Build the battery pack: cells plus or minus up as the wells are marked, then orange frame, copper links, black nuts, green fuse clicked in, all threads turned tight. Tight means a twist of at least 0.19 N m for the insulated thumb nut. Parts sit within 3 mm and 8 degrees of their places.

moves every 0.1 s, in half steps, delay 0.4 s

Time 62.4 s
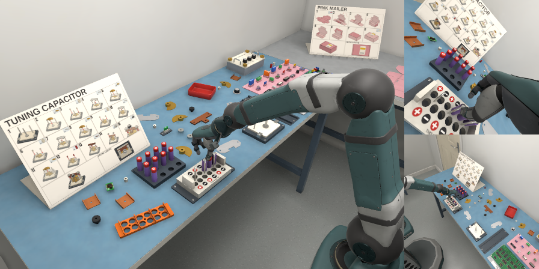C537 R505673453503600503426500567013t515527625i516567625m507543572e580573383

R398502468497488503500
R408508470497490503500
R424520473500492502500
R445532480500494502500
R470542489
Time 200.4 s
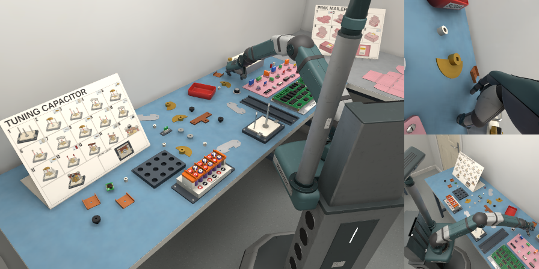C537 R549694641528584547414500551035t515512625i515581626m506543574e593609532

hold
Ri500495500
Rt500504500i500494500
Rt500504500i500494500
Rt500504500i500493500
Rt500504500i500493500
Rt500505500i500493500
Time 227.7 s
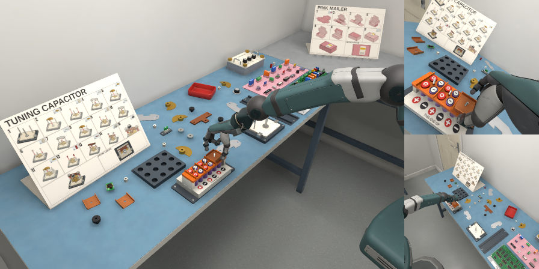C537 R516674458487598483425502566035t515512625i515582626m506543573e619585418

hold
hold
hold
B501500502
B504500509
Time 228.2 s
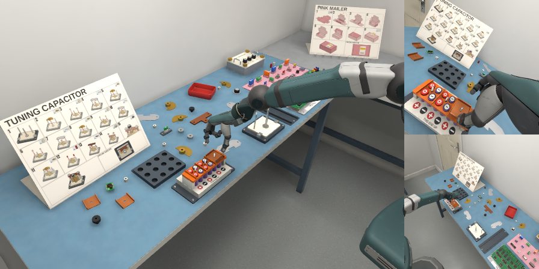C537 R516666458487598483425502566035t515512625i515582626m506543574e621583416

B509500520
B514500531
R498502500 B518501541
B522501550
R500500498 B526501557
R500500500 B529502564
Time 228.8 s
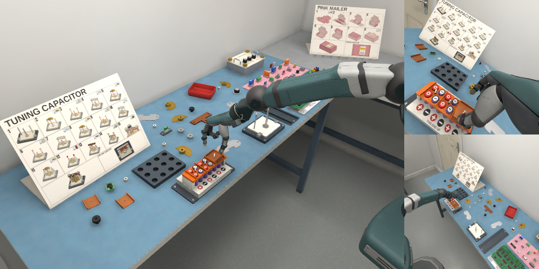C537 R513666455488598483423502564035t515512625i515582626m506543574e619583416

B531502570
R498500498 B533502574
B535502576
R500500500 B536503579
R500500498 B536503580
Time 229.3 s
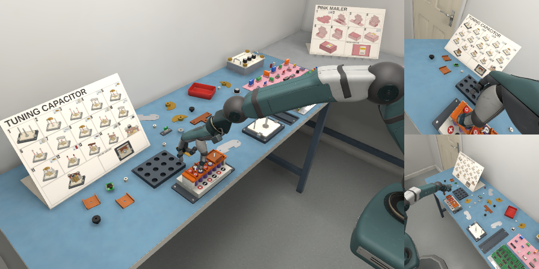C537 R494666432491598480412502547035t515512625i515582626m506543574e606583414

B535503577
B533503574
B532502570
B530502565
B527502559
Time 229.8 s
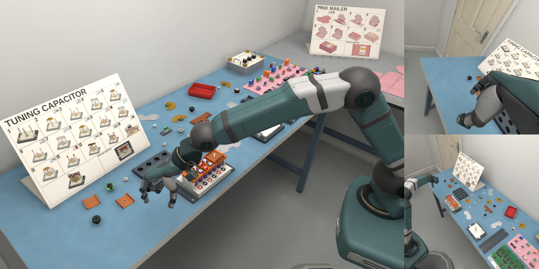C537 R474666390497598479402502519035t515512625i515582626m506543574e587583406

R500498500 B523502552
R502498500 B519501542
R502500502 B515501533
R500500502 B511501524
B506501514
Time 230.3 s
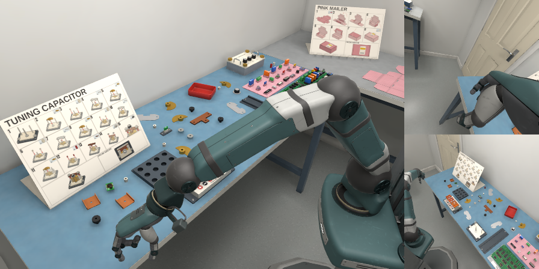C537 R468666350503598479400502493035t515512625i515582626m506543574e572583395

R500498502
hold
hold
hold
hold
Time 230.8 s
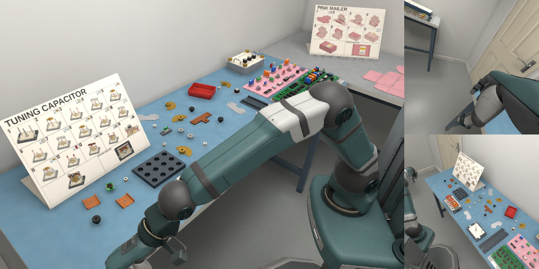C537 R468666333505598479402502482035t515512625i515582626m506543574e567583389

hold
R494500511502498500500
R484500525506496501500
R472500545512492503500
R462500563518488504500
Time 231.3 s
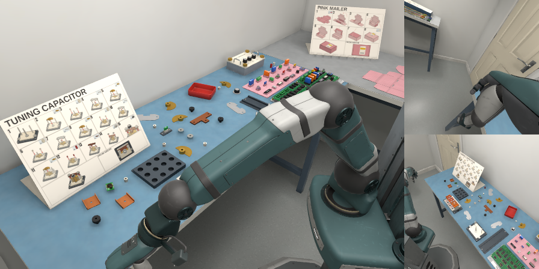C537 R468666333505598479402502482035t515512625i515582626m506543574e567583389

R451500577521484507500
R447502587523482507500
R444502590525480509500
R445502593525480509500
R445500593524480511500
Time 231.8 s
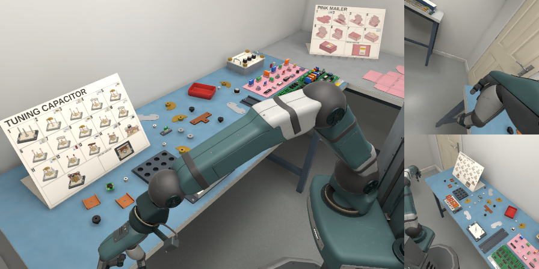C537 R462666344504599490403501475035t515512625i515582626m506543574e564584391

R446502591526478514500
R446502591526480514500
R446502589524482513500
R448502591523484515500
R448504591523484517500
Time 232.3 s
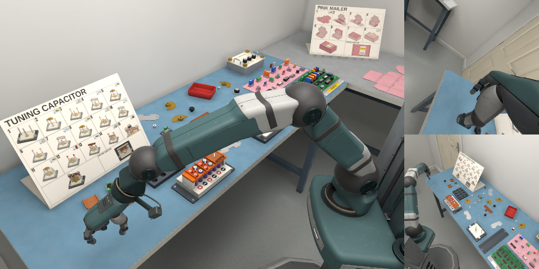C537 R447667369495599514409501458035t515512625i515582626m506543574e557588397

R448502591523486517500
R448504591521490517500
R450506590519492514500
R454512582519494514500
R462528563514496511500
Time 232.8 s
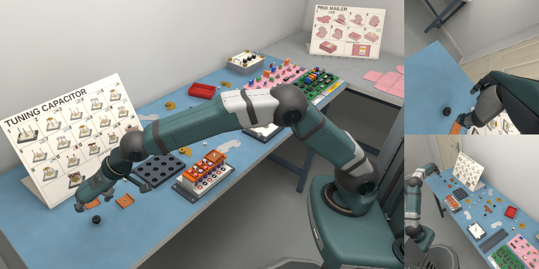C537 R432667394478592533417500444035t515512625i515582626m506543574e550593404

R474544546510498508500
R486558526
R496560511
R499548504
R500532502
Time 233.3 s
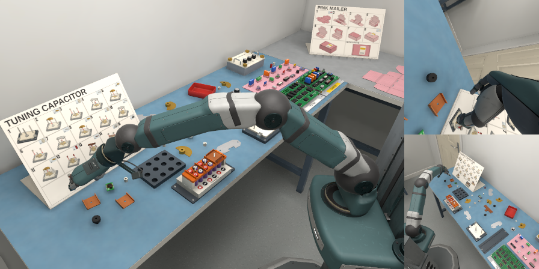C537 R419671414465582546421500439035t515512625i515582626m506543574e544601411

R502516500
hold
hold
hold
hold
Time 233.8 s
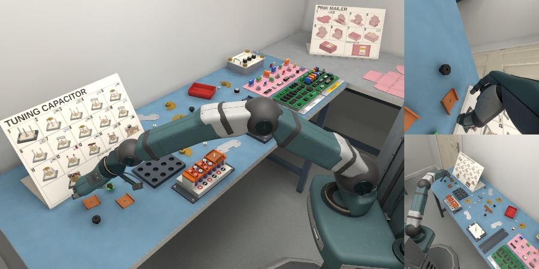C537 R418684417464581547421500439035t515512625i515582626m506543574e540607412

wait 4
R500510502
R502524502
R502540502
R500546502
R500538502
R500522500
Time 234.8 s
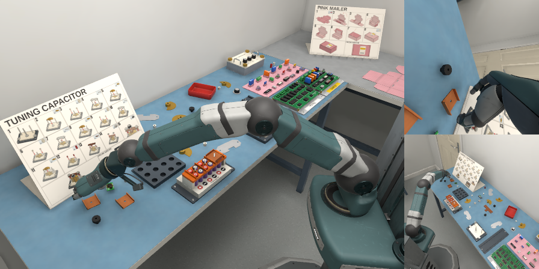C537 R418684417464581547421500439035t515512625i515582626m506543574e540607412

hold
R502502502
R500500502
hold
Rt500505500i500495500
